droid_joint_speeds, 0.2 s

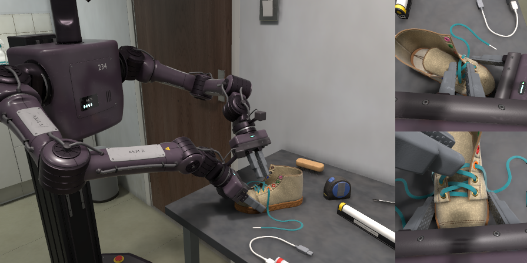R joints 65 17 -88 82 -27 -31 -93, 605 115 23, 57 48 -67, 64 -77 0, 80. L joints 55 46 -54 98 -60 -26 -94, 616 136 101, 54 -34 -77, -53 -85 0, 14. Torso joints 676. Base. Camera 888 -676 547, -48 81 -35, 87 50 -3

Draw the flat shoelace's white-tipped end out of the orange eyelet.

[0.00, 0.00, 0.00, 0.00, 0.00, -0.01, 0.00, 0.36, -0.03, -0.15, -0.08, -0.19, 0.17, -0.14, -0.02, 0.87, 0.000, 0.000, 0.000, 0.00]
